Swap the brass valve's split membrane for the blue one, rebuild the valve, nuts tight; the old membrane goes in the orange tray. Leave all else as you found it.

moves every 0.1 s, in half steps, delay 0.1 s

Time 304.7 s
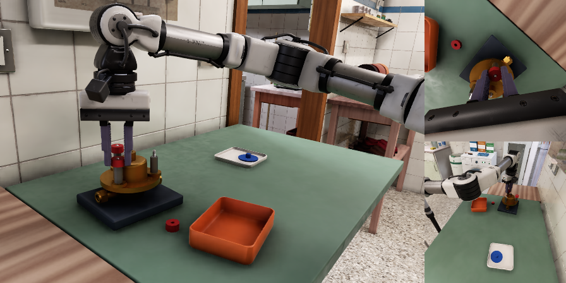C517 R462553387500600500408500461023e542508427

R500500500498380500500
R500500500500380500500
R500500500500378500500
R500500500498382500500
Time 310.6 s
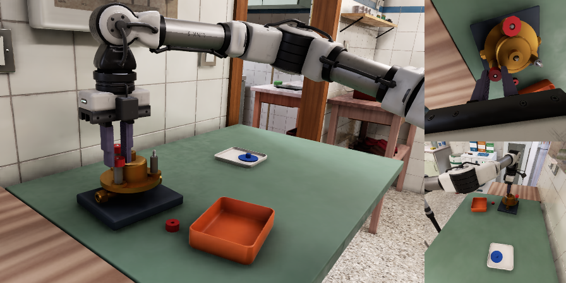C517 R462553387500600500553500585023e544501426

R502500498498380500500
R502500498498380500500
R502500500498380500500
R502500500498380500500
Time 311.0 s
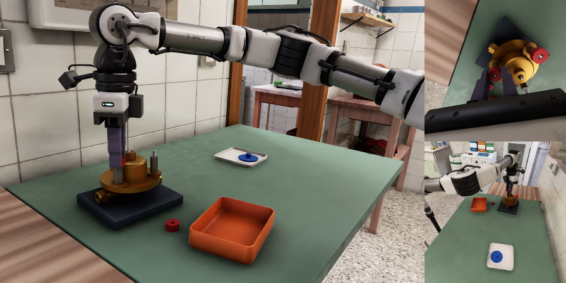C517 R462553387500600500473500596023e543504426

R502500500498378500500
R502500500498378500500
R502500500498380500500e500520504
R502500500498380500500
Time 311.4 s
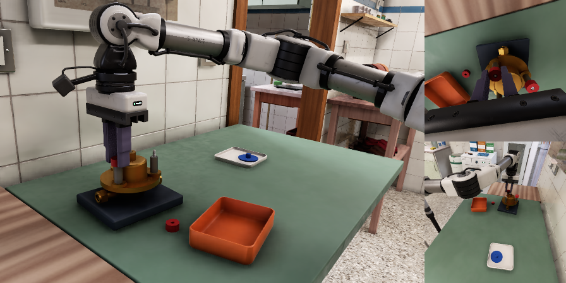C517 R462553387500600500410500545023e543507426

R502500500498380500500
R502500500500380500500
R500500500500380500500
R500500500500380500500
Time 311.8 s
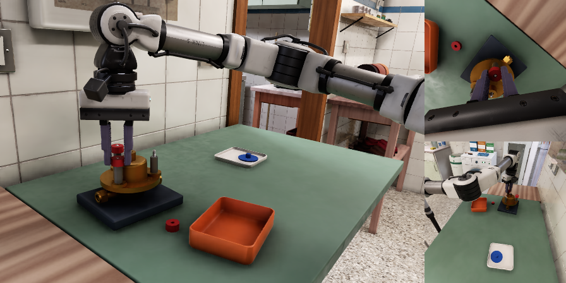C517 R462553387500600500407500464023e542509427

R500500500500380500500
R500500500500380500500
R500500500498378500500
R500500500498382500500
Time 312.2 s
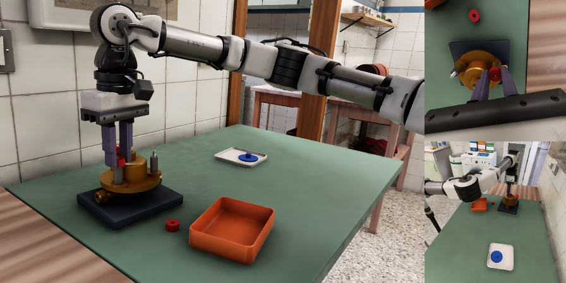C517 R463553387500600500464500407023e542510427

R500500500500400500500
R500500500498424500512
R500500500498456500500
R500500500500482500500
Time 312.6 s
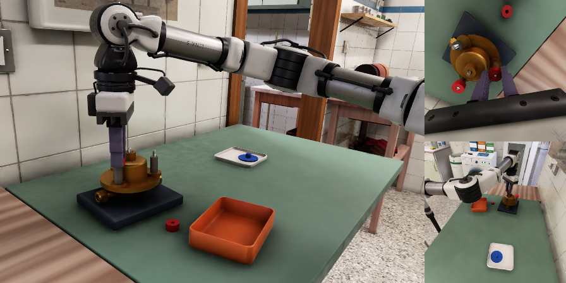C517 R463553388500600500518500402023e542511427

hold
hold
hold
R500500500498508500500
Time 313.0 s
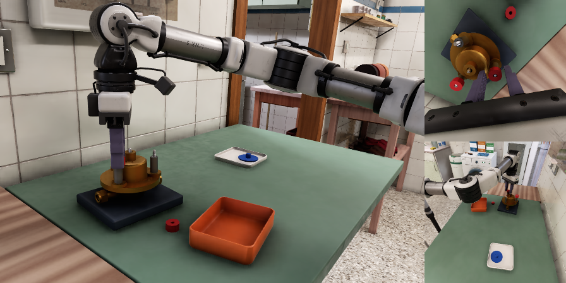C517 R463553387500600500520500402035e542511427

R500500500500546500500
R500500500500590500500
R500500500500614500500e498502500
R500500500500620500500
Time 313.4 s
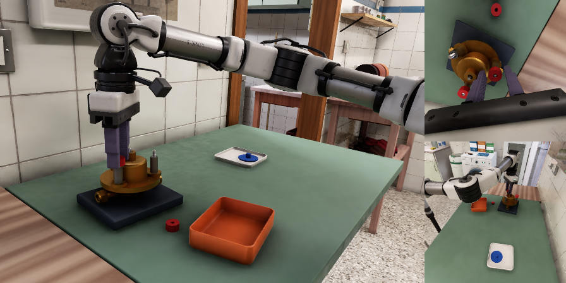C517 R463553387500600500470500405035e542511427

R500500500500620500500
R500500500500620500500
R500500500500620498500
R500500500500620498500
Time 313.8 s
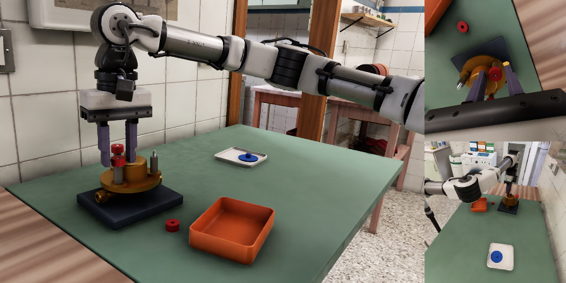C517 R463553387500600500409500458035e542509427

R500500500500620500500
R500500500500620500500
R500500500500622500500
R500500500500622500500
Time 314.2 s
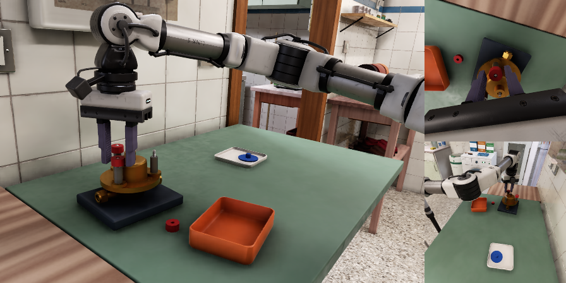C517 R462553387500600500408500539035e543507427

R500500500500620500500
R500500500500620498500
R500500500500620498500
R500500500500620500500
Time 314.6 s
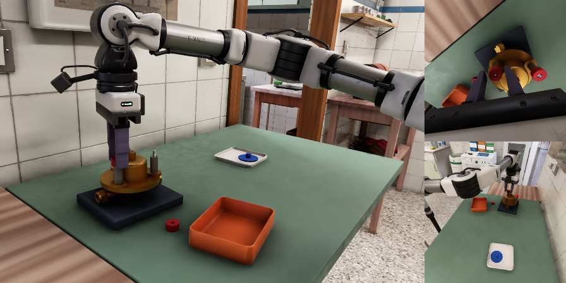C517 R462553387500600500467500595035e543505426

R500500500500620500500
R500498500500620500500
R500498500500620500500e500492498
R500500500500620498500
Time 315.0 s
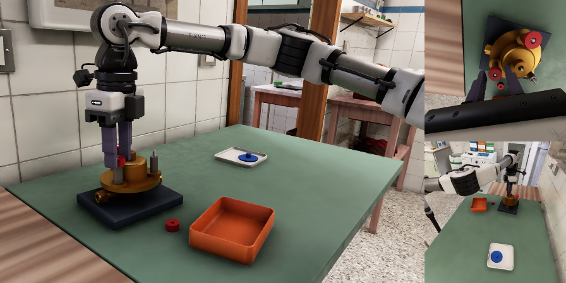C517 R462552387500600500548500588035e544502426

R500502500500620498500
R500500500500620498500
R500498500500620500500
R500500502500622500500
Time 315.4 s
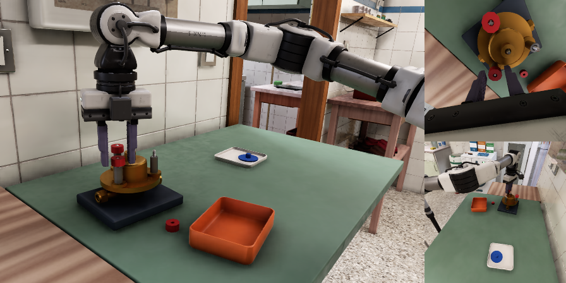C517 R463553387500600500597500524035e544499425

R500500502500620500500
R500500500500616498500
R500500500500596498500
R500500500500570500465
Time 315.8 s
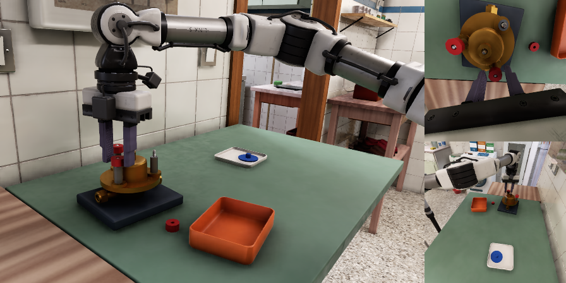C517 R462553387500600500586500449035e545496424

R500500500500542500500
R500500500500522500500
hold
R500500500
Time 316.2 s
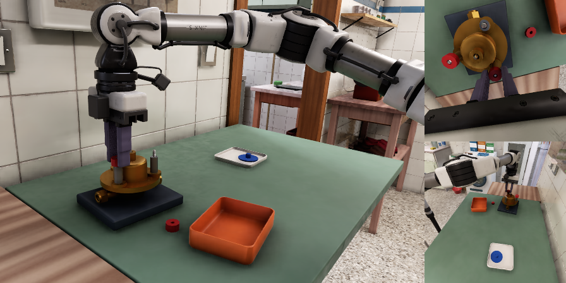C517 R462553387500600500574500432023e545494424

hold
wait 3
R500500500500460500500
R500500500500418500500
R500498500500390500500
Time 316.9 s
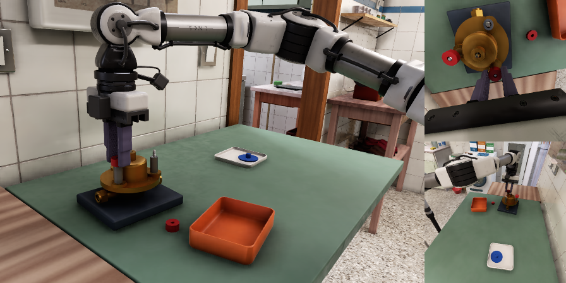C517 R462553387500600500589500454023e545496424

R500498500500384500500
R500498500500380502500
R500498498500380502500
R500498498500380502500
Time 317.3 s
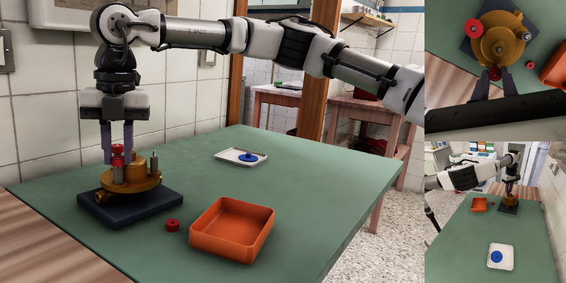C517 R462553388500600500594500533023e544499425

R502498498500380502500
R502498498500378502500
R502496498498380500500
R502496498498380500500
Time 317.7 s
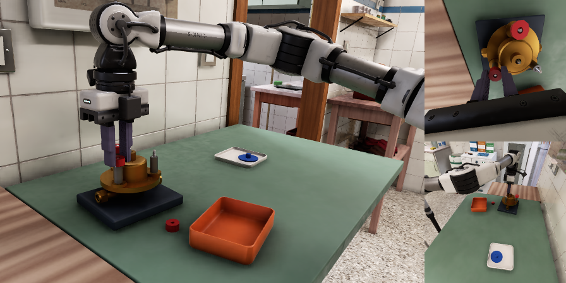C517 R462552387500600500539500592023e543502426

R502496500498380500500
R502496500498378500500
R502496500498380500500
R502496500498380500500
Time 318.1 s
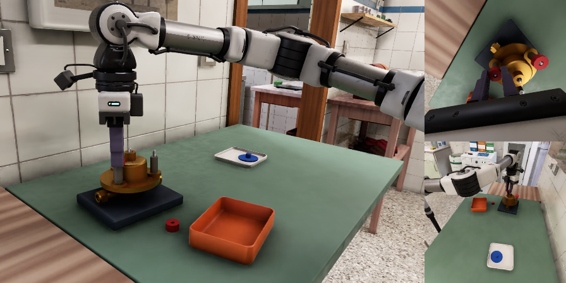C517 R462552387500600500458500591023e543505426

R502494500498380500500
R502494500498380500500
R502494500498380500500
R502494500498380500500
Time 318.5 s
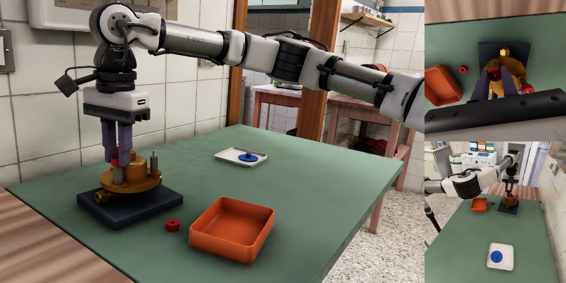C517 R462552387500600500405500530023e543507426

R502494500500378500500
R500492500500378500500
R500492500500384500500
R500492500500408500500e498512500
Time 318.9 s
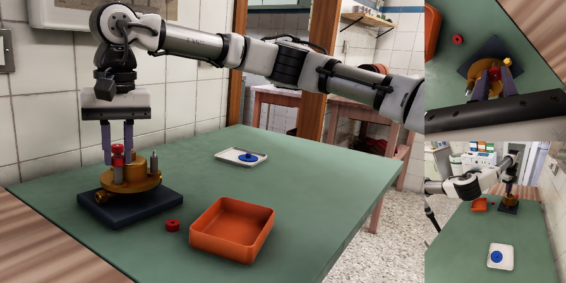C517 R462552387500600500413500450023e542509426

R500492500500436500500
R500500500500468500500
R500504500500488500500
hold
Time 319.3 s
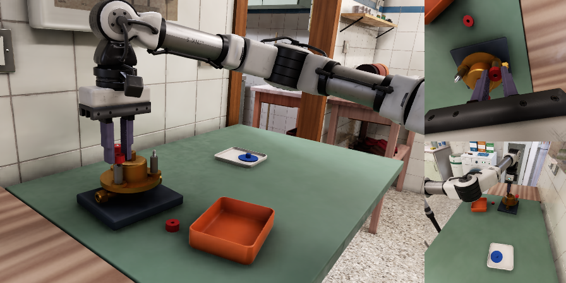C517 R462551387500600500432500427023e542510426

hold
hold
R500476500500510500500
R502458496500520500500
R517472479500530500500
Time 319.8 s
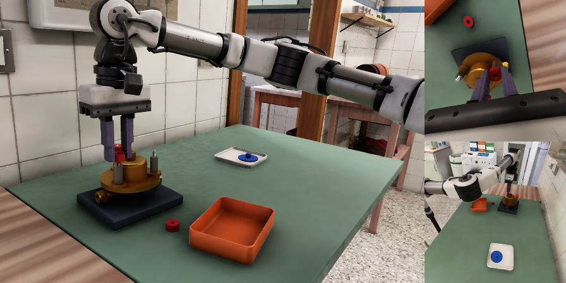C517 R463547387500600500427500431023e542508426

R535510458500536500500
R541542450500540500500
R541556450498540498500
R539564452498540498500
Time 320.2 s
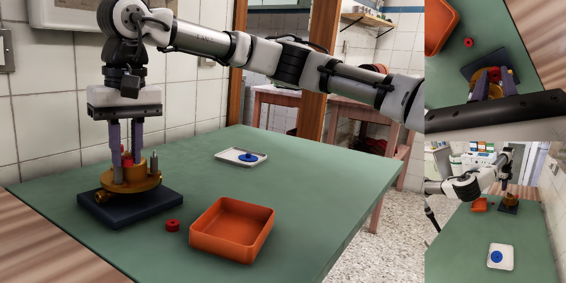C517 R470553378500600500412500453023e544510428

R537568454498540500500
R534572460500542500500
R530574464500542500500
R522572473500540498500
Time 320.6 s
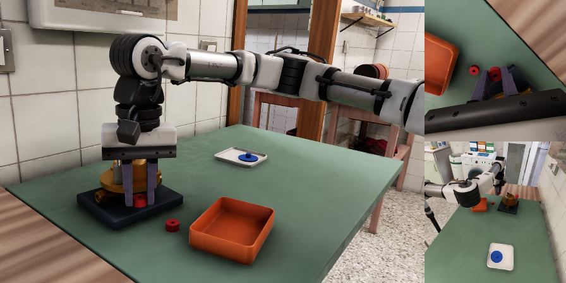C517 R476567370500600500402500480023e544516429

R515564481500538500500
R509548490500524500500
R504532496500510500500
R500516500
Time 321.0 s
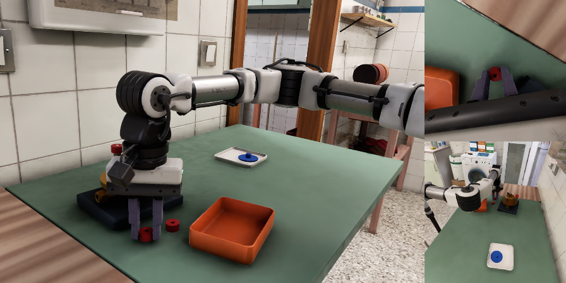C517 R478578368500600500400500497023e544520429

hold
hold
R500504500500500500513
hold
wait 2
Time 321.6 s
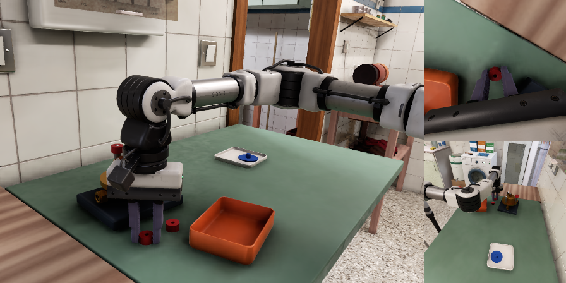C517 R478578368500600500400500498025e544520430

hold
hold
R500486502500504500500
R498462502500512500500
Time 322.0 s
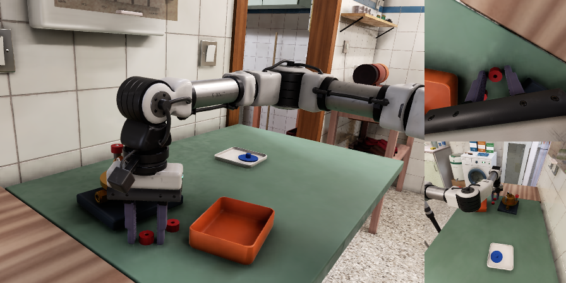C517 R479578368500600500400500499036e544520430

R496434506500520500500
R491412512500528500500
R484404527500532500500
R475406543500534500500
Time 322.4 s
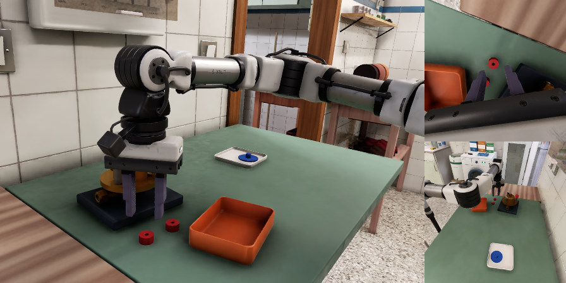C517 R477562370500600500401500516036e545512429

R466418560500534500500
R460430572500534500500
R455444580500534500500
R451456585500534500500
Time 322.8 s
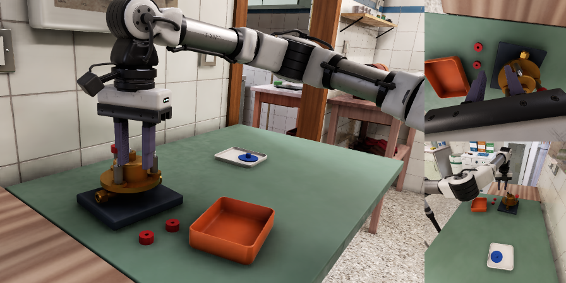C517 R470547384500600500408500539036e546504429

R449468589500534500500
R446482593502534500500
R453498583502534500500
R464518564502534500500
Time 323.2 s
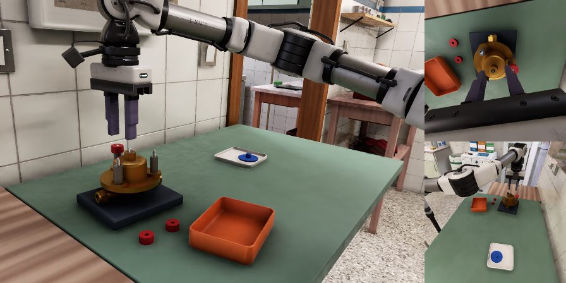C517 R460543401500600500420501560036e544502427

R478524539502526500500
R489514517
hold
R500500500500500502500
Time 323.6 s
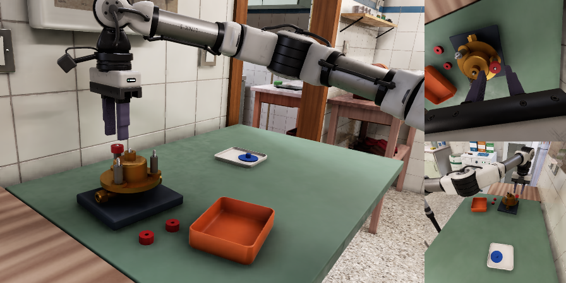C517 R457546406500600500427500569036e543504426

hold
hold
R502516500
R502532500500498500500
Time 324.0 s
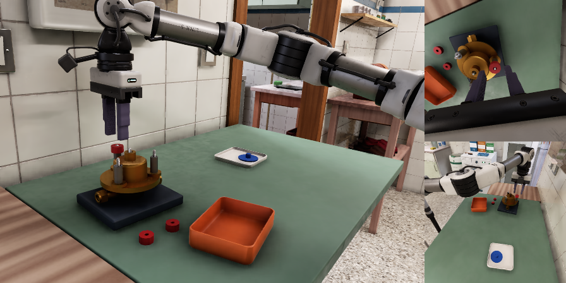C517 R457547406500600500427500569036e543504427

R502538502
R500528500500498500464
R500518500500500500500
R500510500
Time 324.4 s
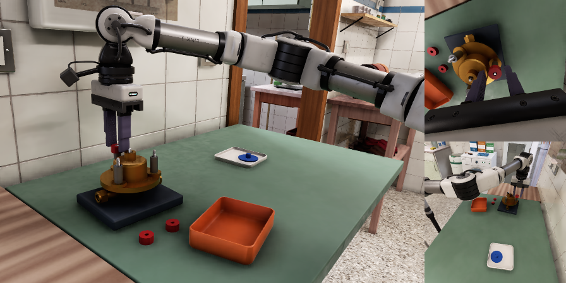C517 R457553407500600500427500568036e544507428

hold
hold
hold
hold
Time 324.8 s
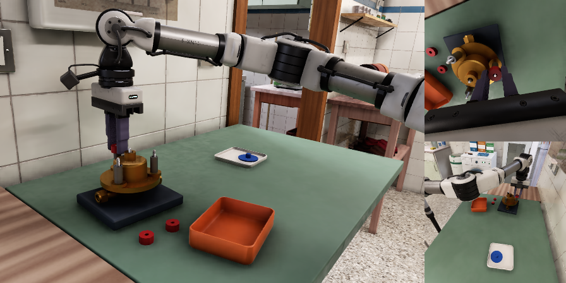C517 R457553407500600500427500568023e544507428

hold
R500500500500454500500
R500500500500408500500
R500500500500382500500
R500498500500380500500
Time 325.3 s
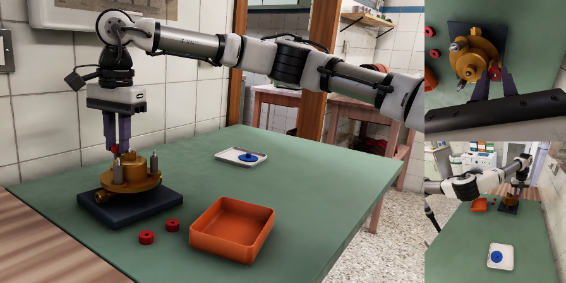C517 R457553407500600500403500525023e544508428

R500498500500378500500
R500498498500378500500
R500498498500380500500e500512500
R502498500500380500500
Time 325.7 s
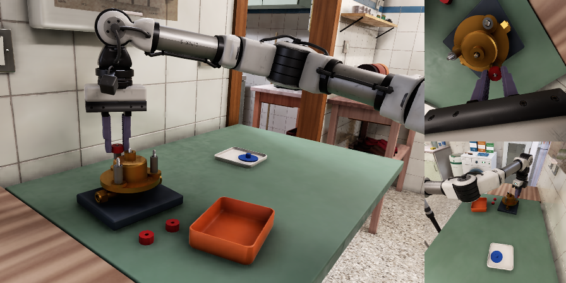C517 R457553407500600500417500445023e543509428

R502498500500380500500
R502498500500382502500
R502498500500398502500
R502498500500418500512
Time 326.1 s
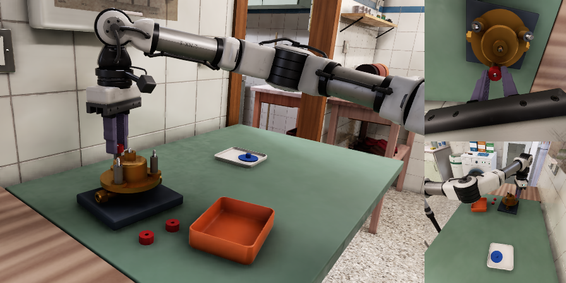C517 R457553407500600500481500402023e543510428

R502498500500452500500
R502498500500480500500
hold
R500500500500508500500
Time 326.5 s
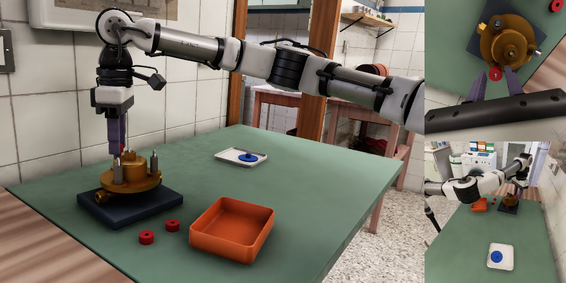C517 R457553407500600500502500400035e543510428

R500502500500548500500
R500500500500590500500
R500500500500614500500
R500500500500620500500
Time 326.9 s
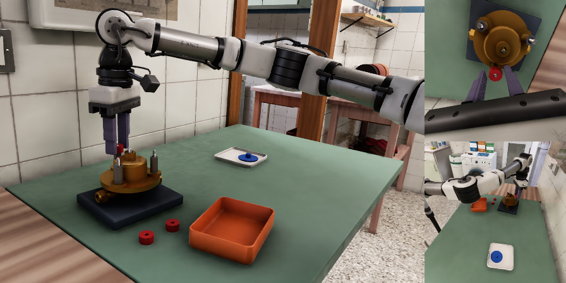C517 R457553407500600500454500411035e543510428

R500500500498620500500
R500500500498620500500
R500500500500620500500
R500500500500620498500e498500498
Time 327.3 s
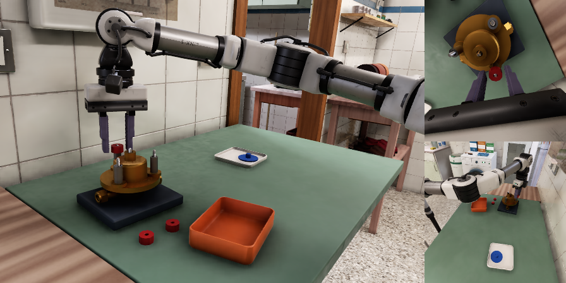C517 R457553407500600500403500475035e544509428

R500500500500620500500
R500500500500620500500
R500498500500620500500
R500500500500620500500
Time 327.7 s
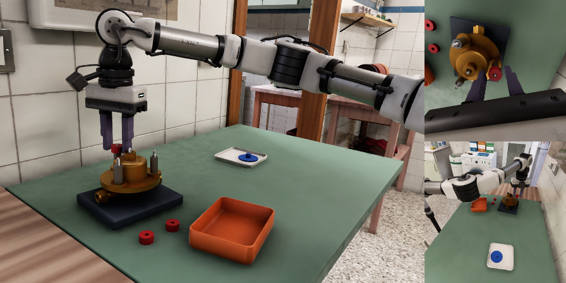C517 R457553407500600500416500555035e544508428

R500500500500622500500
R500500500500620500500
R500500500500620500500
R500500500500620500500
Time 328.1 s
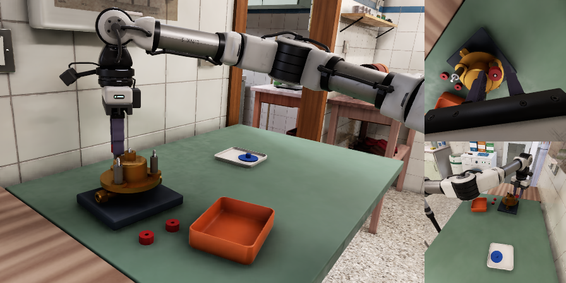C517 R457553407500600500484500599035e544506428

R500500500500620500500
R500500500500620500500
R500500502500620498500e500496498
R500500500498622500500
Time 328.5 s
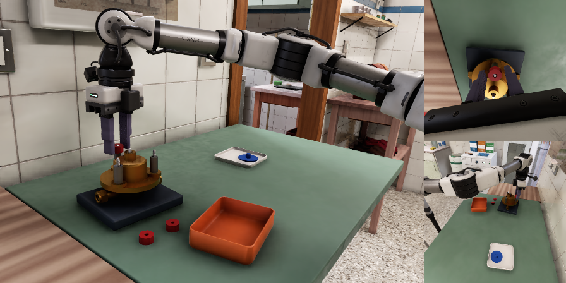C517 R457553407500600500563500578035e544505427

R500500500500622500500
R500500500500620500500
R500498500500620500500
R500500500500620500500
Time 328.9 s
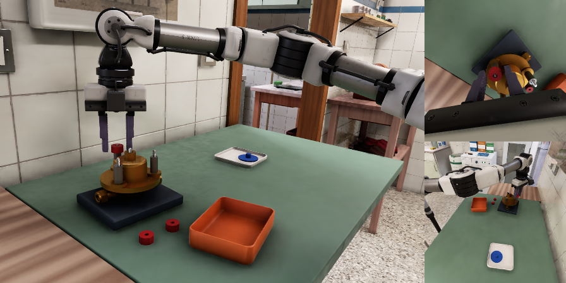C517 R457553407500600500600500506035e544503427

R500500500500620498500
R500500500500616498500
R500500500500596500500
R500500500500570500465e502498500
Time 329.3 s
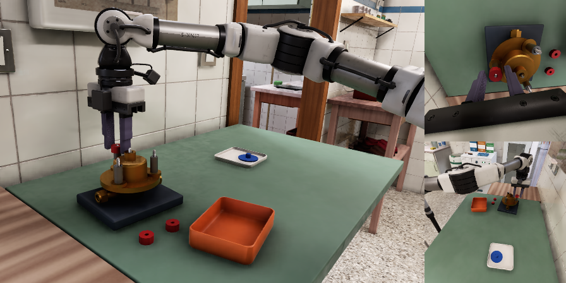C517 R457553407500600500575500434035e545500426

R500500500500542500500
R500500500500522500500
hold
hold
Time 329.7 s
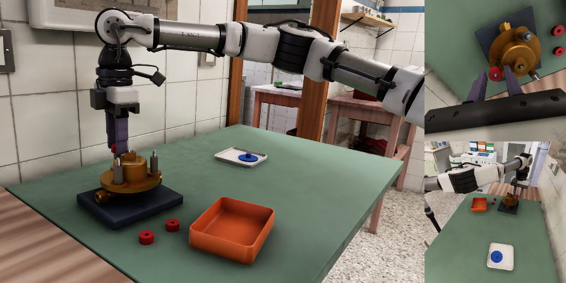C517 R457553406500600500560500420024e545500426

hold
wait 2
R500500502500454500500
R500500502500408500500
R500500500500382500500
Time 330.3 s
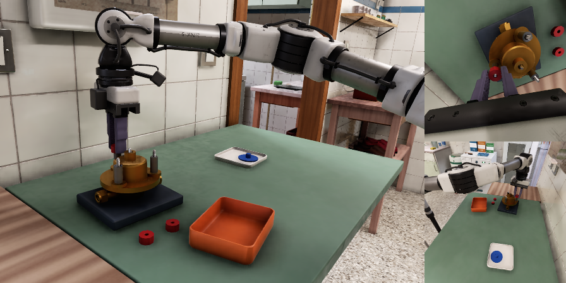C517 R457553406500600500575500434023e544501427

R500500500500380500500
R500500500500380500500
R500500500500380500500
R500500500500380500500
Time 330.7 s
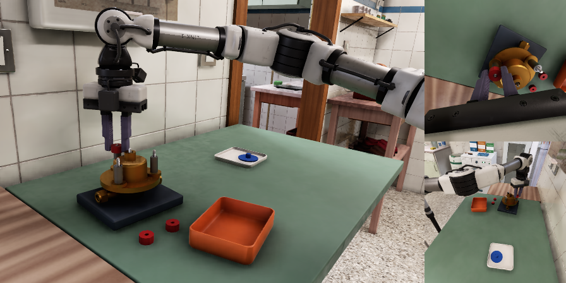C517 R457553407500600500600500510023e544503427

R500500500500378500500
R500500500500378500500
R502500500500380500500
R502500500500380500500
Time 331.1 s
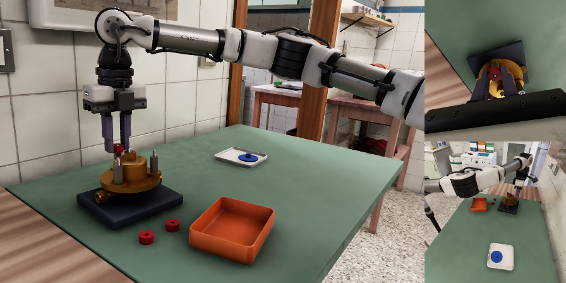C517 R457553407500600500559500581023e544505427

R502500500500380500500
R502500500498380500500
R502500500500380500500
R502500500500378500500
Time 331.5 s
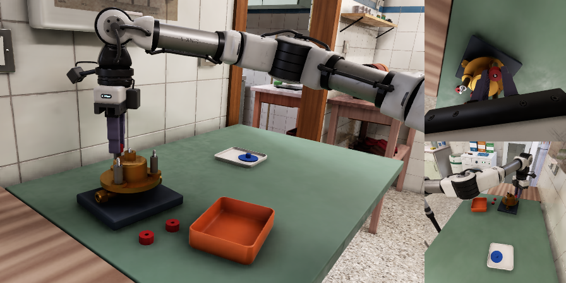C517 R457553406500600500480500598023e544506427

R502500502500378500500
R502500502500380500500
R502500502500380500500
R502500502500380500500
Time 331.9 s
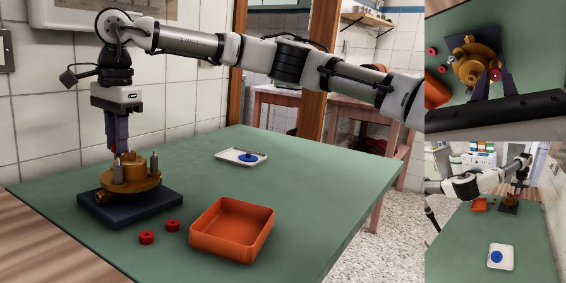C517 R457553406500600500414500551023e543508427

R500500502500380500500
R500500502500380500500
R500500502500380502500
R500500502500380502500
